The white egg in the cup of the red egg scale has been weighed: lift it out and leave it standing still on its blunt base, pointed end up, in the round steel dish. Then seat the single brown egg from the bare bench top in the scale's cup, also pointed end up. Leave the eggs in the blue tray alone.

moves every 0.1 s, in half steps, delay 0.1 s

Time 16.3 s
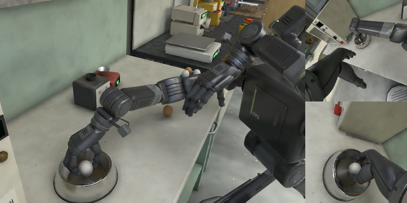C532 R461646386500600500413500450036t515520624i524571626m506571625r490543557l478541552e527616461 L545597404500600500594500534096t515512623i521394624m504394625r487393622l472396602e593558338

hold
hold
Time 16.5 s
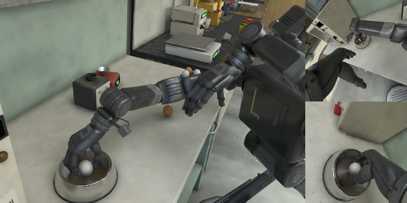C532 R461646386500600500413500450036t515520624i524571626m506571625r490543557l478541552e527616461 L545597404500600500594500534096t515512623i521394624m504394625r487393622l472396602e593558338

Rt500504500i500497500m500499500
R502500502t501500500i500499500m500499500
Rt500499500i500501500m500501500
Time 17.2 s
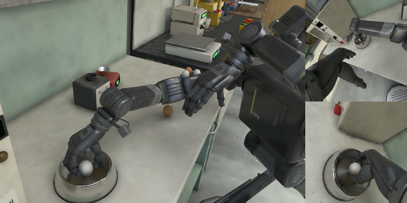C532 R461646386500600500413500450040t515518625i524573626m506573625r490543557l478541552e527616461 L545597404500600500594500534096t515512623i521394624m504394625r487393622l472396602e593558338

R502452502t500491500i500511500m500510500r500498504l500499504
R509430509500498500500t500494500m500508500r500499503l500499503
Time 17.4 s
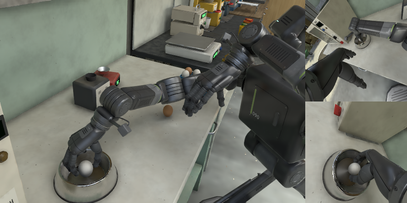C532 R461645386500600500413500450047t515515625i524577626m506577625r490542558l478541552e527615461 L545597404500600500594500534096t515512623i521394624m504394625r487393622l472396602e593558338

R516418521500494500500r500500502
R536430549500486500500i500501499r500500502l500500502
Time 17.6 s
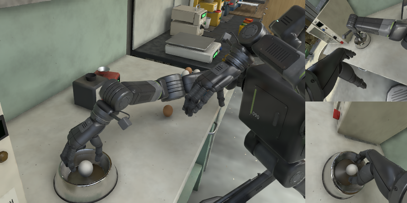C532 R461638387500600500413500450059t515509625i524584626m506583625r490541561l478540555e527612460 L545597404500600500594500534096t515512623i521394624m504394625r487393622l472396602e593558338

R556454576500478500500r500500502e473522594
R568480595502474500500r500500502e477540614
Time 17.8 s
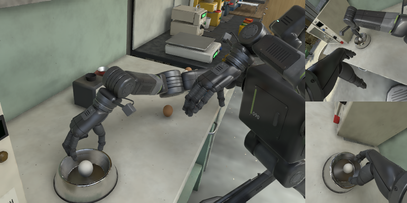C532 R464630390500600500416500446061t515509625i524585626m506584625r490541562l478540556e525611465 L545597404500600500594500534096t515512623i521394624m504394625r487393622l472396602e593558338

R572492599502474498500r500500502l501500502e487542613
R572498597500474498500r500500502e496542607
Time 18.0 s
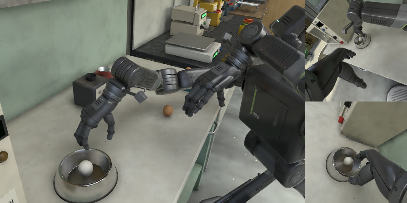C532 R471628399499600500421499439061t515509625i524585625m506584625r490541563l478540557e523615477 L545597404500600500594500534096t515512623i521394624m504394625r487393622l472396602e593558338

R574498597500472498500r500500502e504536606
R574498597502472498500
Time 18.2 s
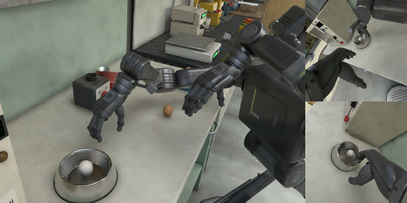C532 R478628409499600500426499433061t515509625i524585625m506584625r490541565l478540558e522619488 L545597404500600500594500534096t515512623i521394624m504394625r487393622l472396602e593559338

R574498599502474498500l500499501
R574498599500474498500
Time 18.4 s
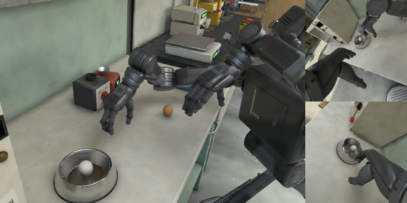C532 R485628419499600500433499426061t515509625i524585625m506584625r490541566l479540559e523622498 L545597404500600500594500534096t515512623i521394624m504394625r487393622l472396602e593558338

R574498597500474498500
R574498597502474498500
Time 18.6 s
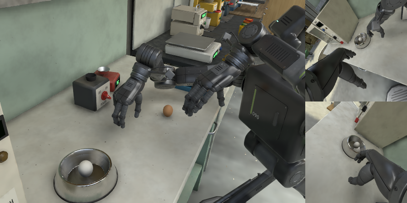C532 R492628428499600500440499420061t515509625i524585625m506584625r490541566l478539560e525625508 L545597404500600500594500534096t515512623i521394624m504394625r487393622l472396602e593558338

R574498595502474498500
R574498595500472498500
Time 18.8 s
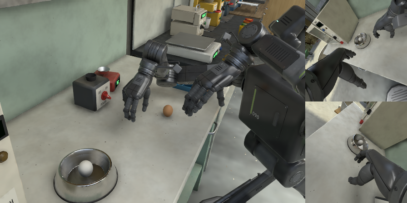C532 R499627438499600500447500415061t515509625i524585625m506584625r490541566l478539560e529627518 L545597404500600500594500534096t515512623i521394624m504394625r487393622l472396602e593559338

R574498595500472498500
R574498597502474498500
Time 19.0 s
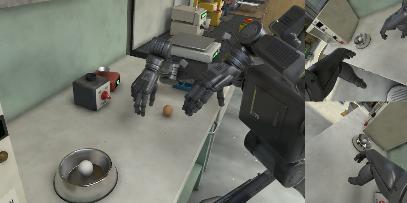C532 R506627448499600500455500411061t515509625i524585625m506584625r490541566l478539560e533628528 L545597404500600500594500534096t515512623i521394624m504394625r487393622l472396602e593559338

R574498595502474498500
R572502595500474498500
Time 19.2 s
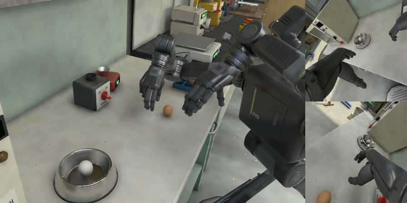C532 R513627458499600500463500407061t515509625i524585625m506584625r490541566l478539560e539627537 L545597404500600500594500534096t515512623i521394624m504394625r487393622l472396602e593559338

R569508589500474498500
R553526568500480498500
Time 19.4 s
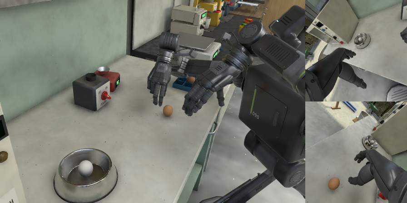C532 R520628467499600500472500404061t515509625i524585625m506584625r490541566l478539560e548626548 L545597404500600500594500534096t515512623i521394624m504394625r487393622l472396602e593559338

R536542545500488498500e596442575
R518536521500494498500e564448547
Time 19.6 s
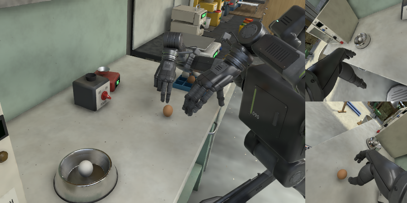C532 R526630475499600500479500402061t515509625i524585625m506584625r490541566l478539560e558622557 L545597404500600500594500534096t515512623i521394624m504394625r487393622l472396602e593559338

R508514505e528472520
R502502498e504494502
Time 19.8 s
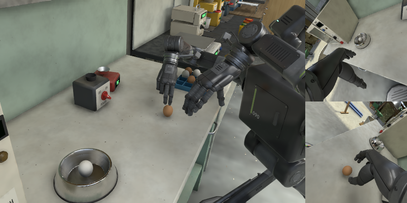C532 R528634478500600500481500402061t515509625i524585625m506584625r490541566l478539560e566616563 L545596404500600500594500534096t515512623i521394624m504394625r487393622l472396602e593559338

Re500498498
R500498498502500500500
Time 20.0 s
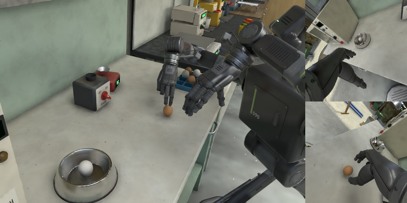C532 R529635478500600500482500402061t515509625i524585625m506584625r490541566l478539560e566615563 L545596404500600500594500534096t515512623i521394624m504394625r487393622l472396602e593559337

R502498498
hold
